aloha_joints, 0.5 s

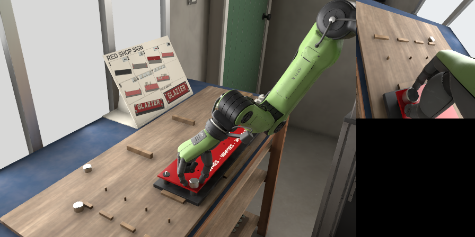R joints 8 21 117 -94 35, 488 -304 67, -1 -2 -100, 84 -54 0, 15, tips 15 26 124, 16 68 125, 6 43 74, -10 40 66. Torso joints 739. Base. Camera 982 126 579, -63 -63 -45, -71 71 1
[0.140, 0.373, 2.034, -1.646, 0.610, 0.16, 0.015, 0.026, 0.124, 0.016, 0.068, 0.125, 0.006, 0.043, 0.074, -0.010, 0.040, 0.066, 0.739, 0.000, 0.000, 0.000]

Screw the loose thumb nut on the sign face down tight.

[0.146, 0.352, 2.035, -1.624, 0.382, 0.16, 0.015, 0.025, 0.124, 0.015, 0.069, 0.125, 0.006, 0.043, 0.074, -0.010, 0.041, 0.066, 0.739, 0.000, 0.000, 0.000]
